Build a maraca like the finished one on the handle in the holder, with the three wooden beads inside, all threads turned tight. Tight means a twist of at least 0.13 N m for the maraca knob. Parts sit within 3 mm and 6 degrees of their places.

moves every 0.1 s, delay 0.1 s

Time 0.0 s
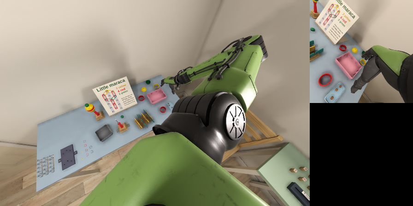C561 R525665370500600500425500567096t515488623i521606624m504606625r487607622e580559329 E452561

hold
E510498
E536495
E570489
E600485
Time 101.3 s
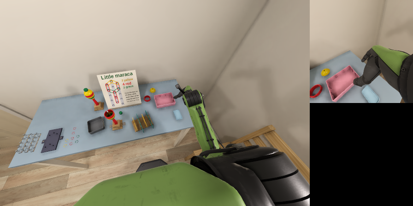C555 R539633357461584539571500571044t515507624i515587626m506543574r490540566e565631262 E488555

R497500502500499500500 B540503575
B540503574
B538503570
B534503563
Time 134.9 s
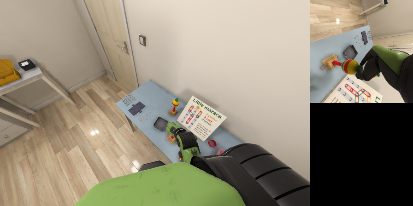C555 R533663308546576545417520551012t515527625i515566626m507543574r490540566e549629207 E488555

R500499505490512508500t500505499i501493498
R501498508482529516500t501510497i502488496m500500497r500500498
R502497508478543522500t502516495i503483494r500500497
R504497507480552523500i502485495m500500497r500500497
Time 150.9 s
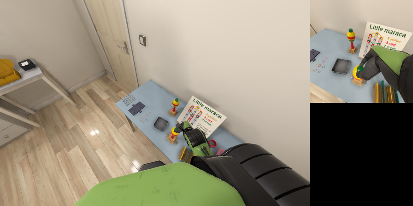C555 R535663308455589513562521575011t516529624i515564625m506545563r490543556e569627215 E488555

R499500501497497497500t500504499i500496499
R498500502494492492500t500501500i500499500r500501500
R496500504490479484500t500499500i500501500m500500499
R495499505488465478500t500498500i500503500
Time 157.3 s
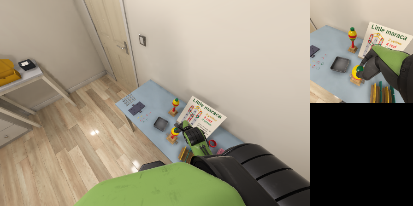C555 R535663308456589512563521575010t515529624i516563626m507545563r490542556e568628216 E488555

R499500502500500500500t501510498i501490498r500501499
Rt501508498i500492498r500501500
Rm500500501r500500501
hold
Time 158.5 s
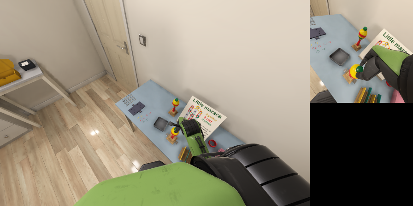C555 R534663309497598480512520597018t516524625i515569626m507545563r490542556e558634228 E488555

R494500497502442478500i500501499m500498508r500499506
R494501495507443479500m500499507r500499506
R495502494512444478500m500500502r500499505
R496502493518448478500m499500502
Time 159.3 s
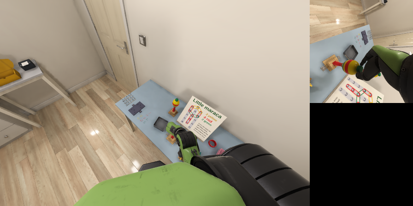C555 R533664308546577544417520552012t516529624i515567625m506543574r490541566e549629207 E488555

R500499503492509505500t499500500i500498500
R501498507482526514500t500506498i501492498m500500499r500500499
R502498508477541521500t502512496i502487496m500500497r500500497
R504498508480551523500t502515496i502486496
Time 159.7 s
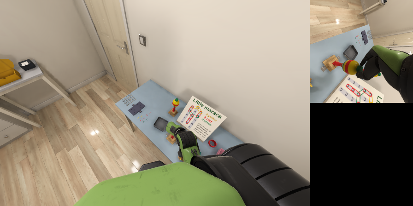C555 R534664308543587522427519566010t515530624i516565625m506543573r490540565e550634219 E488555

R504498506485555522500t502515496m500500497r500500497
R506499504491557522500m500500497r500500497
R506499502496558522500m500500497
R506500500501557522500t503515496m500500497r500500497
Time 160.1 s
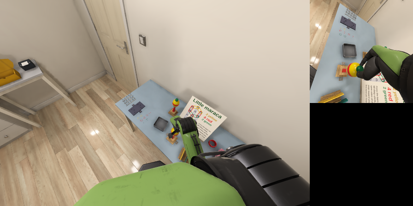C555 R534663309512598481488520597009t515530624i516565625m506543569r490541561e556635229 E488555

R506501498505556524500
R506501495511552527500m500500497r500501497
R506502494515544529500
R505501495512527520500m500500497r500501498
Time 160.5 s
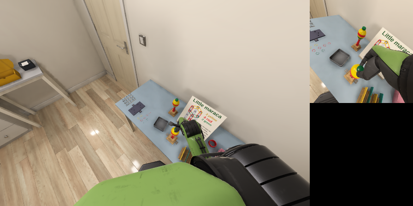C555 R535664308466594499552520583008t515531624i516565625m506543566r490541558e566629218 E488555

hold
Rm500501498r500501499
R498500502500500500500t502509497i501491497
Rt501505499i500495499m500502500
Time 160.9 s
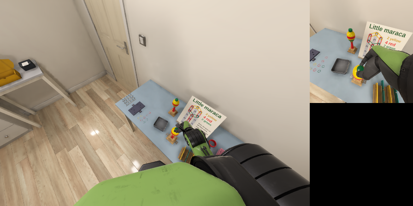C555 R535664308456589512562521575009t516531624i516565625m506544563r490542556e569627215 E488555

Rm500501501
Rr500500501
R500500500499499498500t500503499i500497499
R499500501496496496500t500500499i500499500m500500499r500500499
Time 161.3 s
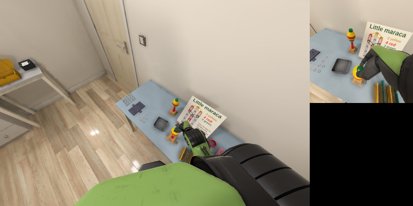C555 R535663308456589511562521576011t516530624i515566625m506545564r490543557e569628216 E488555

R497500503493486489500t500499500i500501500r500500499
R495499505489471480500t500498500i500503500
R494499505488458475500t500498500
R494499504491449475500t500498500
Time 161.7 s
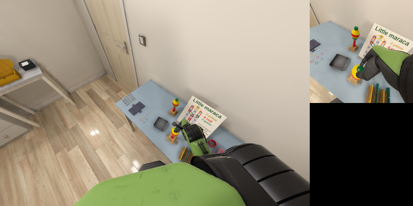C555 R534663309480597487536519591014t516528624i515568625m506545563r490543556e561633226 E488555

R494500501496445476500t500497500m500499504r500499504
R494500498500443478500m500499505
R494500496505443478500m500499507r500499505
R494501495509443478500t499499500m500500505r500499505
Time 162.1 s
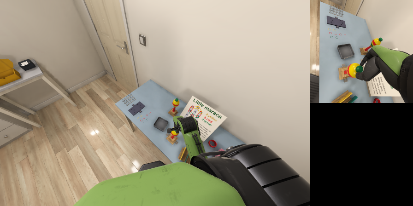C555 R534663309519597485475520595016t516525624i515569625m506544567r490542559e553635228 E488555

R495502494515446478500m500500505r500499505
R496503492521451477500m500499503r500499504
R498502492521462480500t500505500i500496500m500500504
R499501494517475486500
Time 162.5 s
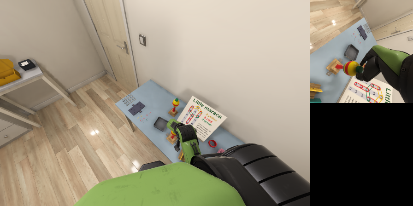C555 R533664308545584531422519560016t515525624i515569625m506543572r490540565e550631210 E488555

R500501498508490494500i500495500
R500501502498503502500t500504500i500495500
R501499506487517510500t500502499i500497499
R501498508479534518500t501508498i501493498m500500498r500500499
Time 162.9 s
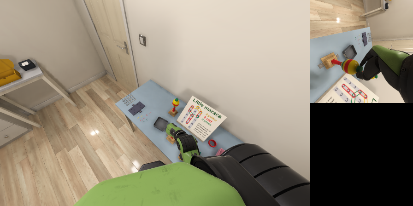C555 R534664308546581536420519557011t514528624i515565626m506543574r490540566e550631211 E488555

R502498508478546523500t502514496i502488496m500500497r500500497
R504498507482553523500t503516496i502487496m500500497
R505499505488556522500i502486496m500500497r500500497
R506499503493557522500m500500497r500500497
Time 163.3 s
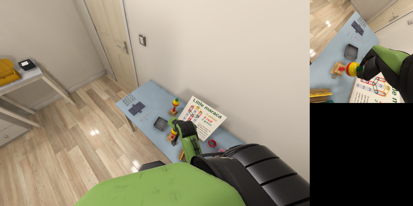C555 R534663309527596491461520590009t514530624i515564625m506544572r490540563e553635228 E488555

R506500500498558522500m500500497
R507500499502557523500t503515495m500500497r500500497
R506501497508554525500
R506502495514549529500m500500497r500501497
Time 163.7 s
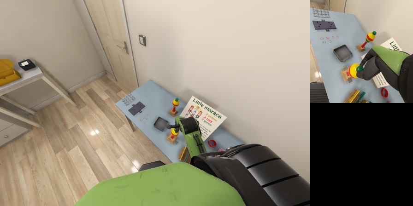C555 R534664309477597489540520590009t515530624i515564625m507544567r490540559e561633225 E488555

R506502494514536525500t502513496i502488496m500500497
R504501496508518514500t502515496i502486496m500500497
R501501500503505505500m500501498r500501499
Rt502513497i502489497m500501498
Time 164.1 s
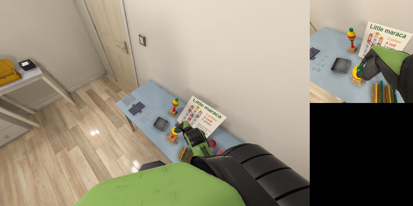C555 R535664309456589512562521575009t515530624i515564625m507544564r490541557e569627215 E488555

Rt501508498i501493498r499501499
R499500499t501510498i501492498r499501499
Rt501511497i501490497
Rt501510497i501491497r500501500
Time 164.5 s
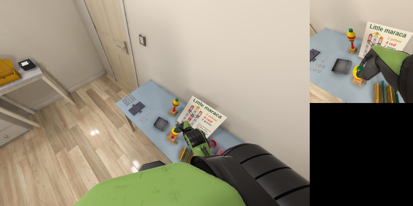C555 R535664308455589512562521575010t515530624i515564625m507545563r489543556e569627215 E488555

Rt501505499i501495499
R499500501497498497500t500502500i500498500
R499500502495492493500t500499500i500501500r500499500
R497500504491479484500t500498500i500502500
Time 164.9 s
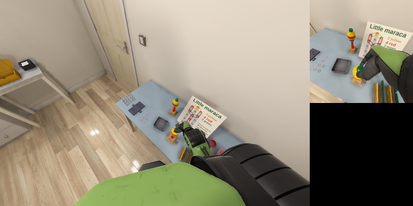C555 R535664308459591507560521577012t515529625i515565625m507545563r490543556e567629217 E488555

R495499505487465477500t500497500i500503500
R493499505489453475500t500497500i500503500
R493499503493446476500m500500501
R494500500498443477500t500498500m500499505r500499505
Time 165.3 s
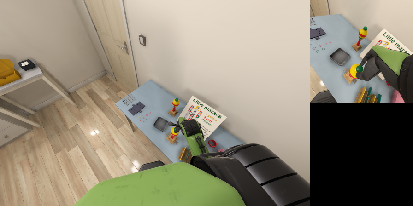C555 R534664309497598480512520597017t515525625i515569625m507545563r489542556e558634228 E488555

R494500497502443478500m500499506r501498506
R494501495507443478500m500500506r501498506
R495501494512444478500m500500506r500499505
R496502493518448477500m500500505r500500504
